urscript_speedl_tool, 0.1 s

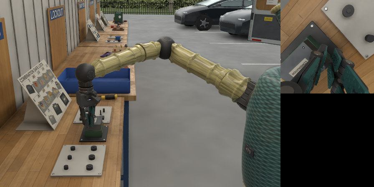R -229 566 1210, 1 100 1, -85 1 -53, 14. Base. Camera 660, 1 33 94, 100 -2 0

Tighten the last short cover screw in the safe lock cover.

speedl(in_tool([-0.017, -0.037, 0.000, 0.00, 0.00, 0.00]), a=5)
rq_move(226)
set_base([0.001, 0.000, 0.01])
